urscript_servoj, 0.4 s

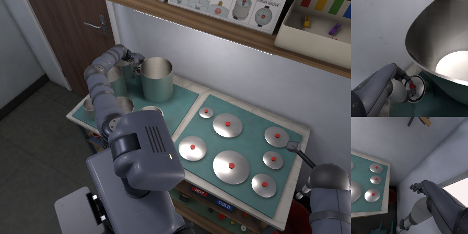R joints -12 137 33 114 110 -57 50, 487 -235 436, 0 0 -100, 100 0 0, 96, tips 15 -12 123, 21 106 124, 4 106 125, -13 107 122, -28 104 102. L joints 76 87 -107 43 140 -38 -44, 396 806 98, 2 0 -100, -94 -35 -2, 4, tips 16 -33 124, 18 -59 126, 6 -45 63, -10 -43 56, -22 -42 51. Torso joints 729. Base. Camera 8 -252 1113, 31 51 -80, 86 -51 1
servoj([-0.2036, 2.3982, 0.5808, 1.9850, 1.9260, -0.9930, 0.8731]) # right
rq_move(0) # right
set_thumb([0.015, -0.012, 0.123]) # right
set_index([0.021, 0.106, 0.124]) # right
set_middle([0.004, 0.106, 0.125]) # right
set_ring([-0.013, 0.107, 0.122]) # right
set_little([-0.028, 0.104, 0.102]) # right
servoj([1.3320, 1.5124, -1.8627, 0.7506, 2.4475, -0.6578, -0.7735]) # left
rq_move(244) # left
set_thumb([0.016, -0.033, 0.124]) # left
set_index([0.018, -0.059, 0.126]) # left
set_middle([0.006, -0.045, 0.063]) # left
set_ring([-0.010, -0.043, 0.056]) # left
set_little([-0.022, -0.042, 0.051]) # left
set_torso([0.729])
set_base([0.000, 0.000, 0.0000])

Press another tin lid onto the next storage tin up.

servoj([1.2716, 1.4852, -1.8711, 0.7186, 2.5505, -0.6337, -0.8361]) # left
rq_move(255) # left
set_thumb([0.017, -0.043, 0.121]) # left
set_index([0.018, -0.049, 0.122]) # left
set_little([-0.021, -0.041, 0.051]) # left
set_base([0.000, 0.000, -0.0002])
